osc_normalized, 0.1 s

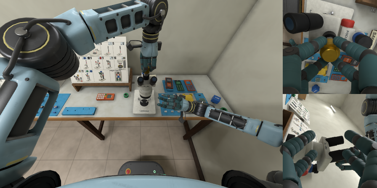R 412 -110 981, 8 96 26, -44 -20 87, 44, tips 19 -30 131, 19 30 131, -19 30 131, -19 -30 131. L 524 -29 1095, 4 4 -100, 98 20 5, 8, tips 19 12 130, 19 -12 130, -19 -9 130, -19 9 130. Base. Head 0 50. Camera 131 -2 1370, 64 0 -77, 0 -100 0

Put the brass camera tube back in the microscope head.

[0.000, 0.000, 0.000, 0.000, 0.000, 0.000, 0.21, 0.000, 0.000, 0.000, 0.000, 0.000, 0.000, 0.000, 0.000, 0.000, 0.000, 0.000, 0.000, -0.002, 0.000, -0.004, 0.000, 0.000, 0.000, 1.00, 0.000, 0.000, 0.000, 0.000, 0.000, 0.000, 0.000, 0.000, 0.000, 0.000, 0.000, 0.000, 0.000, 0.000, 0.000, 0.000, 0.000]
